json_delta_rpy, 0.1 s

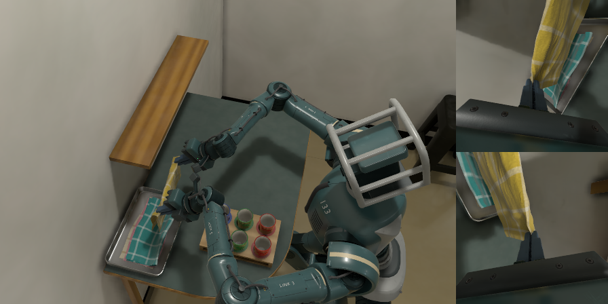R 611 -77 943, 77 0 -64, 64 2 77, 2. L 601 124 946, 78 1 -63, -63 -2 -78, 2. Base. Camera 259 713 2064, 14 -61 -78, -97 -25 2

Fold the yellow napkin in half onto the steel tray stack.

{"right": {"position": {"x": 3.9, "y": 11.2, "z": -1.2}, "rotation": {"roll": 0.2, "pitch": -1.3, "yaw": 0.0}, "grip": 0.00}, "left": {"position": {"x": 4.4, "y": 11.6, "z": -1.5}, "rotation": {"roll": 0.1, "pitch": -1.2, "yaw": -0.3}, "grip": 0.05}}
